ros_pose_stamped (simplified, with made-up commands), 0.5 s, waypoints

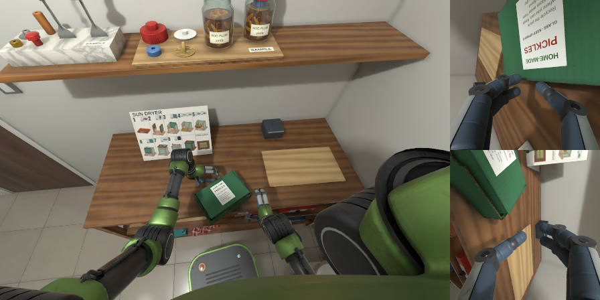R 326 -229 162, 87 -11 -47, 47 -6 88, 20, tips 0 -6 145, 12 30 147, -12 31 147. L 499 -67 98, -12 -78 -62, -14 63 -76, 22, tips 0 26 148, 12 -14 147, -12 -14 147. Base. Camera 102 -18 939, 54 -14 -83, -25 -97 0
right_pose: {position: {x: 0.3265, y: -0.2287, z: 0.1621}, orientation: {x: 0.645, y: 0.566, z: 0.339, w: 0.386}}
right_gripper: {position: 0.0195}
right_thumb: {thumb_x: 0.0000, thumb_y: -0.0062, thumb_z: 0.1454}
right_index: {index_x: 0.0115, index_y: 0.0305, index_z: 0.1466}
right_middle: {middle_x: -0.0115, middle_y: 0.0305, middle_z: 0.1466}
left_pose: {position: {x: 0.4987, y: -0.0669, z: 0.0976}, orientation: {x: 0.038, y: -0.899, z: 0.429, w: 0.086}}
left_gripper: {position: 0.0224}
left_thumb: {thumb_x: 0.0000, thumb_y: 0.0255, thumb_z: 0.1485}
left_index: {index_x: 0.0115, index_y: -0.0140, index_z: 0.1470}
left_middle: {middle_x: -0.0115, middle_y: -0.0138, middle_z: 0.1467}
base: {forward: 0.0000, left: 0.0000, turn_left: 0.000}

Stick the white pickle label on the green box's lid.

right_pose: {position: {x: 0.3259, y: -0.2307, z: 0.1622}, orientation: {x: 0.645, y: 0.566, z: 0.339, w: 0.387}}
right_thumb: {thumb_x: 0.0000, thumb_y: -0.0062, thumb_z: 0.1446}
right_index: {index_x: 0.0115, index_y: 0.0307, index_z: 0.1466}
right_middle: {middle_x: -0.0115, middle_y: 0.0308, middle_z: 0.1466}
left_pose: {position: {x: 0.4476, y: -0.0608, z: 0.0977}, orientation: {x: 0.038, y: -0.898, z: 0.429, w: 0.087}}
left_gripper: {position: 0.0080}
left_thumb: {thumb_x: 0.0000, thumb_y: 0.0122, thumb_z: 0.1450}
left_index: {index_x: 0.0115, index_y: -0.0142, index_z: 0.1473}
left_middle: {middle_x: -0.0115, middle_y: -0.0136, middle_z: 0.1467}
base: {forward: -0.0003, left: 0.0000, turn_left: 0.000}
